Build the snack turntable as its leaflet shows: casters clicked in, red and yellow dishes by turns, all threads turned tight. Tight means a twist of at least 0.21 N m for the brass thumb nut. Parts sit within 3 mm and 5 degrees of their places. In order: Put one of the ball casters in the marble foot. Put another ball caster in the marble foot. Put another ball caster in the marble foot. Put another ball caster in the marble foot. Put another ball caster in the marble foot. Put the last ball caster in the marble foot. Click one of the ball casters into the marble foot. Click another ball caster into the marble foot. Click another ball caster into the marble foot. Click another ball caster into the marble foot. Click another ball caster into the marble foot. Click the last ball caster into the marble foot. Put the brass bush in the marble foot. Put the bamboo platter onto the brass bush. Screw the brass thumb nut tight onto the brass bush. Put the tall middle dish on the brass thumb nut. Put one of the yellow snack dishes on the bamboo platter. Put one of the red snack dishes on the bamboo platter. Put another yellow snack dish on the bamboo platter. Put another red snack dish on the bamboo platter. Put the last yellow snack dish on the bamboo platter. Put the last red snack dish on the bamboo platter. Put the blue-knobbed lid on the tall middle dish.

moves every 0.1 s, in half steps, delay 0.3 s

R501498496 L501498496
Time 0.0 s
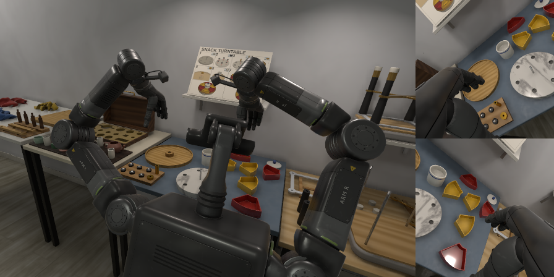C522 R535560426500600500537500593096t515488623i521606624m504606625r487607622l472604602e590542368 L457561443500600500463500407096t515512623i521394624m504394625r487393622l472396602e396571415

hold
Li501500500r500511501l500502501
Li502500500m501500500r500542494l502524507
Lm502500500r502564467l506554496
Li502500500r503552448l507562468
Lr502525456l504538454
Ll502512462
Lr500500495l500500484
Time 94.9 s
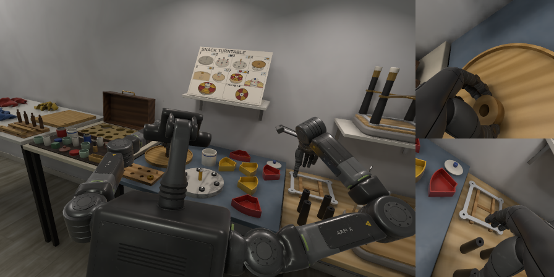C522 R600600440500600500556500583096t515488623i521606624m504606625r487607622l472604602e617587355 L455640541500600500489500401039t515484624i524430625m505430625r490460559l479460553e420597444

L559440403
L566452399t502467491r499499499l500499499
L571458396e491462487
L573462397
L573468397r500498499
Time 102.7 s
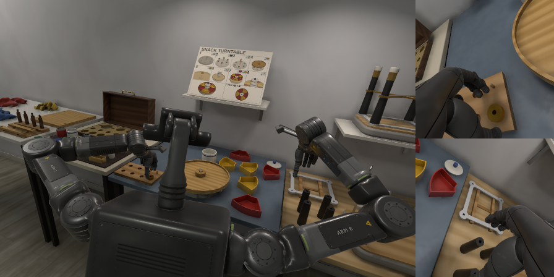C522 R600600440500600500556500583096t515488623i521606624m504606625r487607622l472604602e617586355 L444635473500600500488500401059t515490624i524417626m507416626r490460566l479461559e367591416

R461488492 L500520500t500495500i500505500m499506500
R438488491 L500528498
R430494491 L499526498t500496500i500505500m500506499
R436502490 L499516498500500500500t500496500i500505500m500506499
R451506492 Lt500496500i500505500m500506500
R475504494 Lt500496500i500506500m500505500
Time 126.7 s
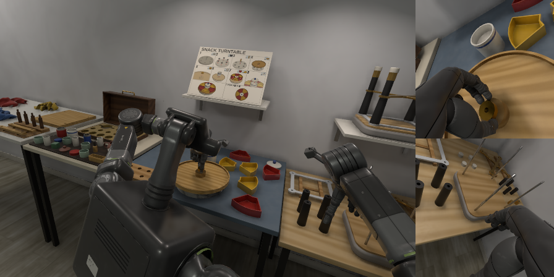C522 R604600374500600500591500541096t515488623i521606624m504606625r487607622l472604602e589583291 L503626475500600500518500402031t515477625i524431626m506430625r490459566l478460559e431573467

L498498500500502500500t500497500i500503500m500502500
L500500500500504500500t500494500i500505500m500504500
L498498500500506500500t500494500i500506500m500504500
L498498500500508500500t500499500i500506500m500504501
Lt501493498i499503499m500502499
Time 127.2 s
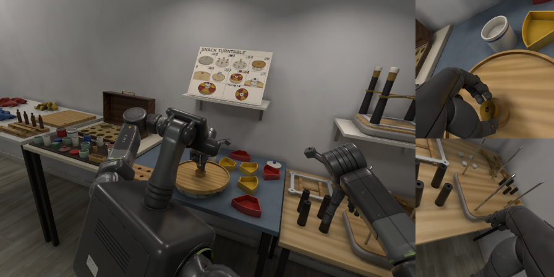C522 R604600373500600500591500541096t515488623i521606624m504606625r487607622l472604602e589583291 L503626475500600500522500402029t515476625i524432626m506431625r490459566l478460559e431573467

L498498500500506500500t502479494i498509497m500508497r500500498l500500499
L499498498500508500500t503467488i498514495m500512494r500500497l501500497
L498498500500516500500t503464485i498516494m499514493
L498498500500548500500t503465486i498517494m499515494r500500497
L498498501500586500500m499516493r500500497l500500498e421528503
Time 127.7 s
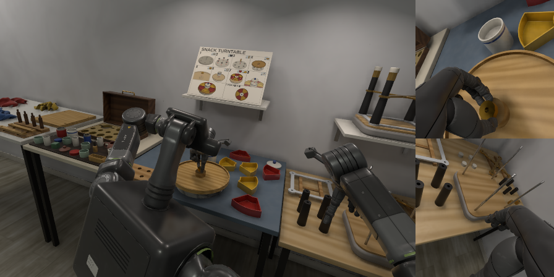C522 R604600373500600500591500541096t515488623i521606624m504606625r487607622l472604602e589583291 L503626475500600500517500401023t515473625i524436625m506434625r490459565l478460559e430573467

L498498501500610500500l500500498
L498498500500618498500r500500497l500500498
L500498500500616498500l500499498e409554494
L500498500500616498500r500499497l500499498
L500498500500612498500
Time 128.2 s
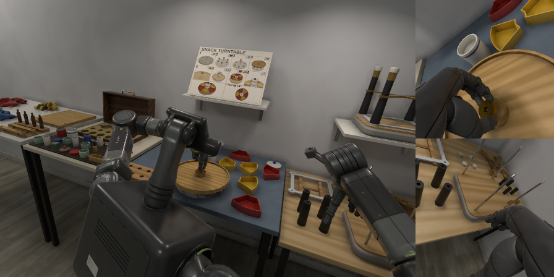C522 R604600373500600500591500541096t515488623i521606624m504606625r487607622l472604602e589583291 L503626475499600500462500408021t516472625i525437625m505435625r491460560l479460555e413580468

L500498500500610498500t502466486l500499498
L502498500499610498500m501515494r499499499
L502498499499608498500
L502498499499612498500
L500498498500614498500i496514495r500499499
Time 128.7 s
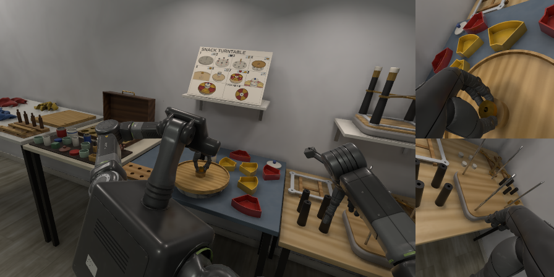C522 R603600374500600500591500541096t515488623i521606624m504606625r487607622l472604602e589583291 L503626474499600500404499473021t516472625i525438625m505435624r491459557l478459552e402590467

L503498497500618498500
L501498496499620498500
L501498496498622500500e606502520
L501498496498622500500e614494514
L501498494500622500500e616486506
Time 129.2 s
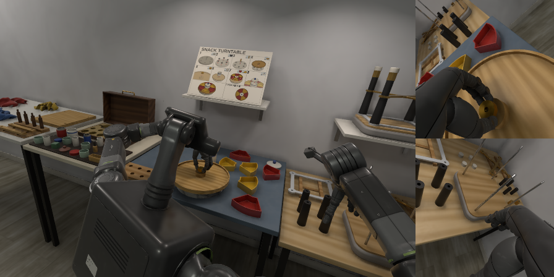C522 R603600374500600500591500541096t515488623i521606624m504606625r487607622l472604602e589583291 L503626474500600501420499560021t516472625i524437625m507435625r490457556l478459551e415594471

L501498494500620500500
L501498494498596500500t500465485m499514494
L501498494498556501500
hold
hold
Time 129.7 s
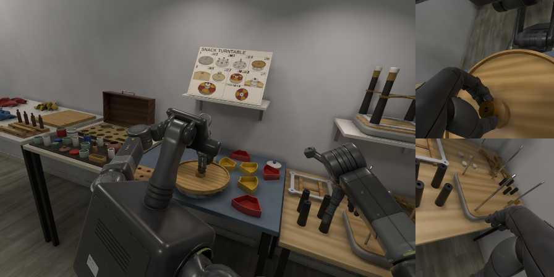C522 R604600374500600500591500541096t515488623i521606624m504606625r487607622l472604602e589583291 L502626475501600500503500600021t517472625i523437625m507435625r490457556l478459551e439592473

hold
L502498492500498500500t499482495i499508498m500507498e502494499
L502498492500490500500t501500500i500500501m500501500
L503498495500454500500t500501500i500499500m500499500
L503500495500414500500t500501500i500498500m500498500e431504504
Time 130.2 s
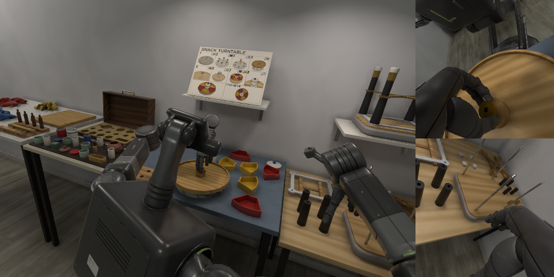C522 R603600374500600500591500541096t515488623i521606624m504606625r487607622l472604602e589583291 L502626475500600500518500598021t516473625i523437625m506435625r490457556l478459551e441592473

L500500498500386500500t500500499i500498499m500497500
L499498498499380498500t500500499i499498499m500497500
L498496500499378498500t501501499i500496500m500497500e388500487
L500496498499380498500i500497500m500499500
L500496500500380498500
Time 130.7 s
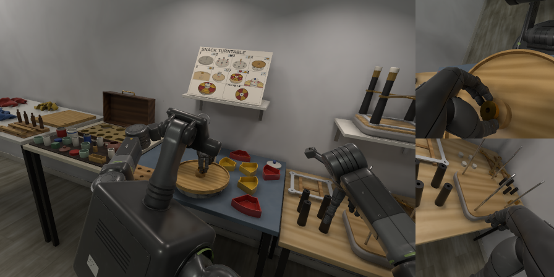C522 R604600373500600500591500541096t515488623i521606624m504606625r487607622l472604602e589583291 L503627474499600500455499589030t516478625i524434625m506432625r490457556l478459551e425593473

L500500500500380498500i500499500r500502502l500501502
L500498500500386498500t500499500
Re501502502 L500496500500392498500r500501504l501502503e465480483
L500496500500394498500t499498500m500499500r500501504l501502503
L500496500500394500500r500502504l501502503
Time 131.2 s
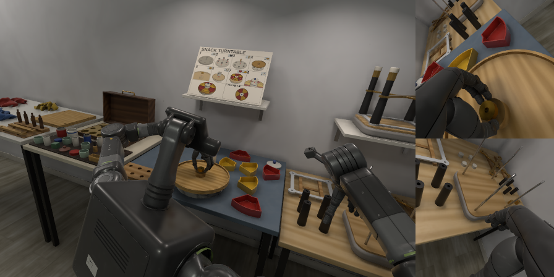C522 R603600374500600500591500541096t515488623i521606624m504606625r487607622l472604602e589583291 L503627475500600500401500513032t516478624i524431625m506431625r490459558l478459552e404592468

L498498500500392500500l500500504
L500498500500386500500r500500502e550454506
L498498500500382500500
L498496501500380500500r500500502l500500502
L498496501500378500500r500500502e606446504
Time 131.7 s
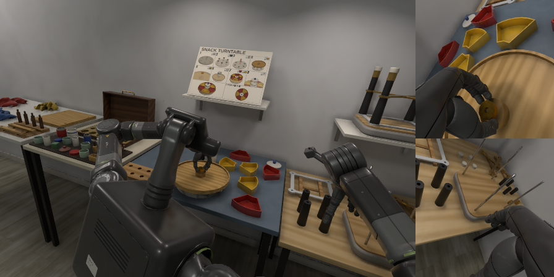C522 R603600374500600500591500541096t515488623i521606624m504606625r487607622l472604602e589583291 L503627475500600500426500432031t515477624i524431625m506430625r490461563l478461557e406585467

L498496501502376500500
L498496500501396502500r500499501
L497498497501440502500r500499501
L497498497500476502500
L496498499
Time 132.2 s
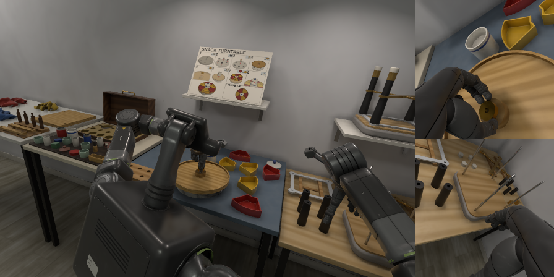C522 R604600373500600500591500541096t515488623i521606624m504606625r487607622l472604602e589583291 L503626475500600501512501401031t515477624i524431625m506430625r490460565l478461559e428574467

hold
Lt500498500i500502500m500502500
L498500500500504500500t500496500i500504500m500504500
L498500500500506500500t500496500i500504500m500504500
L498500500500506500500t500501500i500504500m500504500
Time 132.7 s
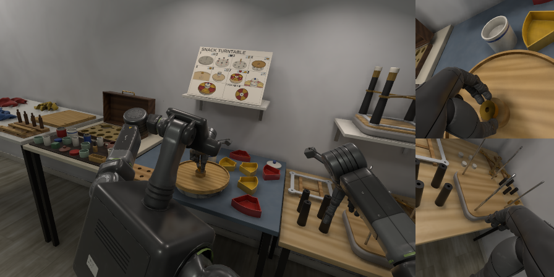C522 R604600373500600500591500541096t515488623i521606624m504606625r487607622l472604602e589583291 L503626475500600501522501403031t515477624i524431625m506431625r490460566l478461559e431573467

L498498500500506500500i500499500m500504500
L498498500500506500500t501489498i499505499m500504499r500500499l501500499
L498498500500506500500t502475493i499511497m500509496r500500497l501500497
L499498498500506500500t502472491i499513496m500511495
L498498500500512500500t502476493i499511497m500510496r500500497e490498500
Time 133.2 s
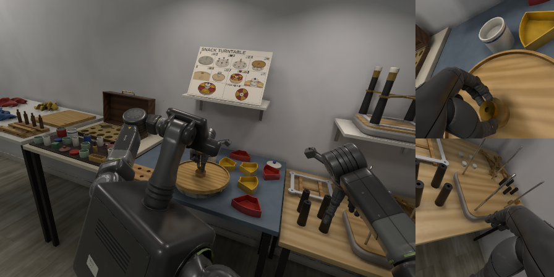C522 R604600374500600500591500541096t515488623i521606624m504606625r487607622l472604602e589583291 L503626475500600501518501402026t515476624i523434625m506435625r490460566l478461559e430574467

L500498500500544500500t502474491i498513496m500512495r500500497l501499497
L500498500498584500500
L500498500499610498500t503473491i498514496r500500497e401542500
L500498498499618498500t504472491m499513495r500500497l500500498
L500498498500616498500t504472490l500500498
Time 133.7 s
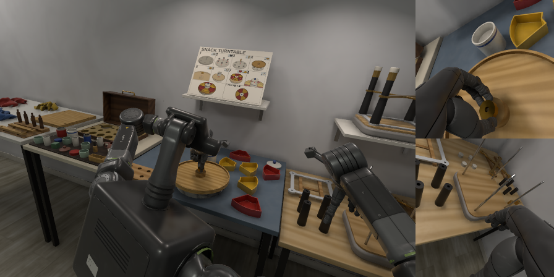C522 R604600373500600500591500541096t515488623i521606624m504606625r487607622l472604602e589583291 L503626475499600500491500400023t515473624i524436625m507436625r490460561l479460555e423575468

L500498498500614498500t504469488i497515494m499514494r500499498l500500498
L500498498500610498500l500499498e451538492
L501498496500608498500t504467487i497516494m500514494r499499499
L501498496502606499500r499499499
L501498496502604499500l500499499
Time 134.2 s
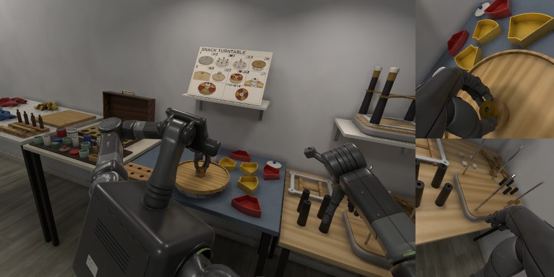C522 R603600374500600500591500541096t515488623i521606624m504606625r487607622l472604602e589583291 L503626475500600500415500448022t515473624i524436625m506436625r491459558l479460552e403587466

L501498496500608500500
L501498496500612500500r500499499
L501498494500618500500
L500498494500618500500
L500498494500620500500
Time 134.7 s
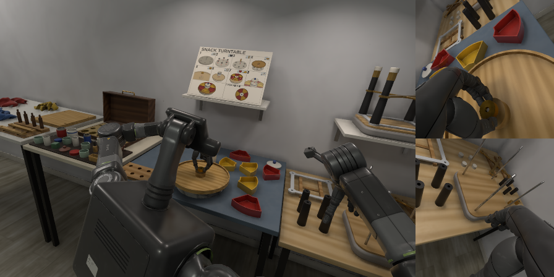C522 R603600374500600500591500541096t515488623i521606624m504606625r487607622l472604602e589583291 L503626475500600500405500532022t516473624i523436625m507437625r490458556l478458551e407592469

L500498494500620500500e612498515
L500498494500620502500e614488506
L497498495501620502500
L497498495501604502500
L497498495501566502500
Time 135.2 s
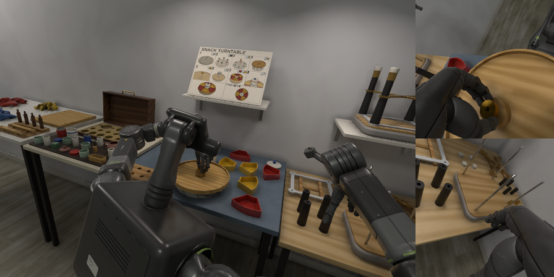C522 R603600374500600500591500541096t515488623i521606624m504606625r487607622l472604602e589583291 L503626475501600499471501596022t516473624i524436625m507437625r490458556l478458550e429593473

hold
hold
hold
L499498496500500502500t501471489i498514495m499511495r500499500
L499498496500490502500t500487497i499506498m499505498e498494500
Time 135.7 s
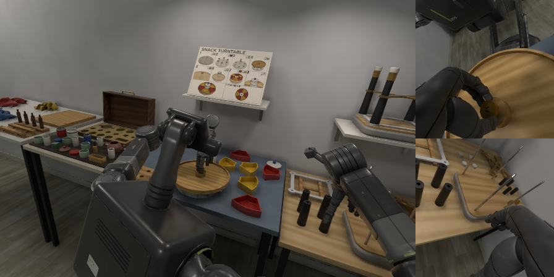C522 R604600374500600500591500541096t515488623i521606624m504606625r487607622l472604602e589583291 L503626474501600499518501598022t517474624i524436625m507437625r490458556l478458550e441592473

L499498496501454502500t500501500i500499500m500499500r500501500
L499498496501414502500t500501500r500501500
L499500498501388502500t500501500i500498500m501498500e403504501
L496500499500380502500t501500500i500497500m500497500
L496498499500380500500t502501499i500496500m500496500
L499498498500380500500t502501499i500498500e396496480
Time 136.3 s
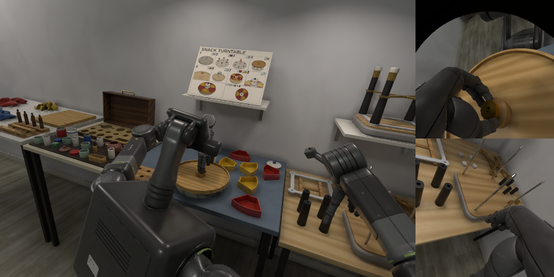C522 R604600373500600500591500541096t515488623i521606624m504606625r487607622l472604602e589583291 L504626474501600500482500598027t515477625i524435625m507436625r490458556l478458550e430593473

L500498500500378500500
L500498500500380500500
L498498500500384498500m500499500r500500501l500501501
L500498500500392498500t498499500i500499500r500502503l500501503
L500496500500394498500t498498500m500499500r500501506l500502506e486478488
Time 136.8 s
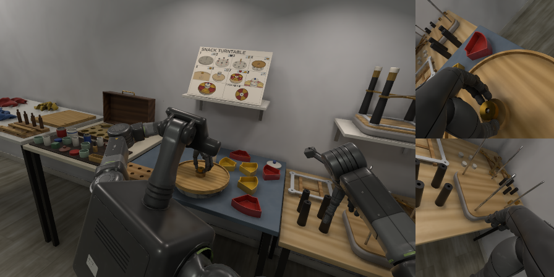C522 R603600374500600500591500541096t515488623i521606624m504606625r487607622l472604602e589583291 L503626475500600500408500540032t517479624i524431625m507432625r490458556l478458550e407592469

L500498500500396500500
L498498500500392500500r500500503
L498496500500386500500r500500502l501500502e550456506
L498496500500380500500r500500502
L498496500500380500500r500500502l501500502e593442507
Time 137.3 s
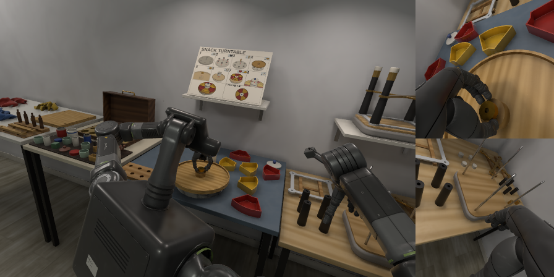C522 R604600374500600500591500541096t515488623i521606624m504606625r487607622l472604602e589583291 L503627475500600500411500455032t516477624i524430625m507431625r490459562l478461556e404587466

L498498500502380500500
L498498501501378502500r500500501e618450498
L496498499501398502500r500500501l500500501
L496498499500438502500r500500501
hold
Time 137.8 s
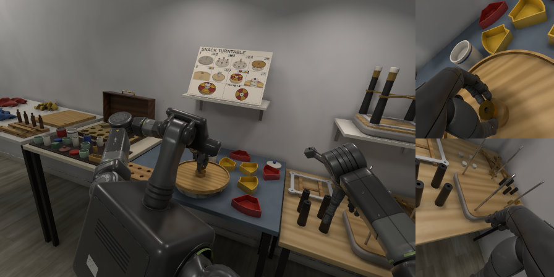C522 R604600374500600500591500541096t515488623i521606624m504606625r487607622l472604602e589583291 L503626475501600500485501401031t516477624i524430625m507431625r490459564l479461558e424575468

hold
hold
L498498500500502500500t499501500i500501500m500501500r500500501
L500498500500504500500i500504500m500504500
L500498500500506500500
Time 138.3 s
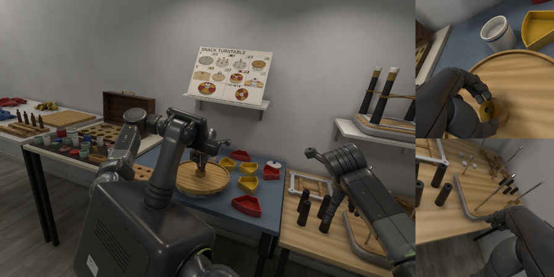C522 R604600374500600500591500541096t515488623i521606624m504606625r487607622l472604602e589583291 L503626475500600500522501402032t516477624i524430625m507431625r490459565l479461559e431573467

L499498498500506500500i500504500m500504500
L499498498500506500500i500504500m500504500
L499498498500506500500i500504500m500499500
L498498500500508500500i500504500
L499498498500516500500t501488498i499504498m499505498r500500499l500500499
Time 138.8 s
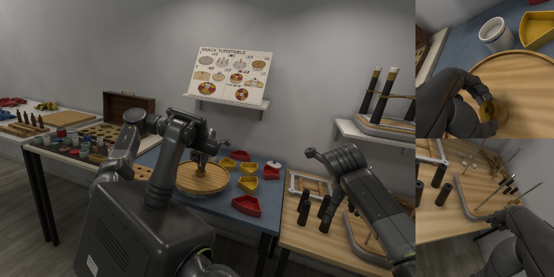C522 R604600374500600500591500541096t515488623i521606624m504606625r487607622l472604602e589583291 L503626475500600501518501402028t515478624i524435625m507434625r490460566l479461559e430573467

L499498498500548500500t502477494i498510496m499512496r500500497l500500497
L500500498498586500500t502480495i498509497m499510497l501500497e419526503
L500498498499610498500t501481495i499511497m500510497r500500497
L500498498500616498500t502479494m500510496r500500497l501499498
L500498498500616498500l500500498
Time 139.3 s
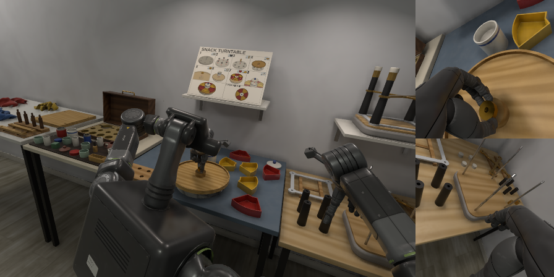C522 R604600374500600500591500541096t515488623i521606624m504606625r487607622l472604602e589583291 L503627475499600500497500400024t515475624i523436625m506436625r490460564l479461557e423576468

L500500498500614500500t502479494r500500497l500500498e430544491
L500498498500610500500r500500497l500500498
L501498496500608498500t502475492i498512496m499511496l500499498
L501498496500604498500t502472490i498513495m499512495r500499497l500499498
L501498496500606498500t503469488i497514494m499513494l500499498
